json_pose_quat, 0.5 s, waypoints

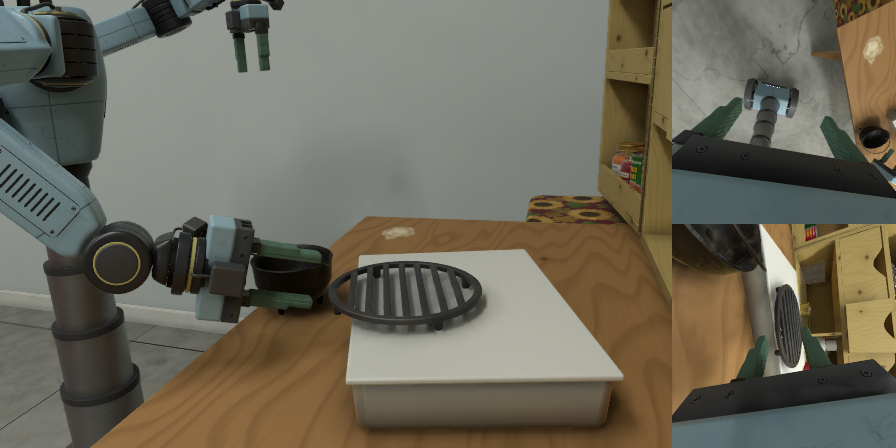R 189 -661 1012, 91 -30 -28, 27 -8 96, 46. L 420 -44 1269, 0 0 -100, 0 -100 0, 110. Camera -91 -1210 1248, 49 83 -27, 85 -53 -7
{"right": {"position": [0.189, -0.661, 1.012], "rotation": [0.487, 0.646, 0.471, 0.352], "gripper": 0.046}, "left": {"position": [0.420, -0.044, 1.269], "rotation": [0.000, 1.000, 0.000, 0.000], "gripper": 0.110}}

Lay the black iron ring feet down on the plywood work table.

{"right": {"position": [0.222, -0.672, 0.998], "rotation": [0.485, 0.647, 0.471, 0.351]}, "left": {"position": [0.419, -0.044, 1.269]}}
